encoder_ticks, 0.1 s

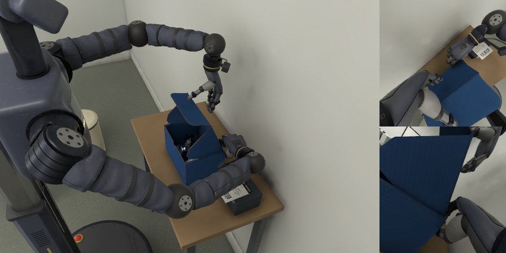R joints 47 15 -40 48 -75 69 92, 610 -38 888, 3 50 -87, 5 87 50, 22, tips 15 28 124, 23 65 125, 7 65 125, -10 40 66, -22 39 59. L joints 91 17 -85 71 94 -96 52, 538 46 1081, -66 0 -75, -75 5 66, 96, tips 15 10 124, 21 -104 125, 4 -104 126, -13 -105 122, -27 -102 104. Torso joints 762. Base. Camera 170 -749 1738, 28 70 -66, 93 -38 0
2582,2223,1599,2595,1195,2837,3097,22,15,28,124,23,65,125,7,65,125,-10,40,66,-22,39,59,3082,2244,1079,2855,3117,951,2639,96,15,10,124,21,-104,125,4,-104,126,-13,-105,122,-27,-102,104,762,0,0,2048

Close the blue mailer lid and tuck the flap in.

2582,2223,1598,2597,1194,2836,3098,22,15,28,124,24,65,125,7,65,125,-10,40,66,-21,39,59,3067,2242,1069,2863,3116,943,2675,96,15,10,124,21,-104,125,4,-105,126,-13,-105,122,-28,-103,103,762,0,0,2048
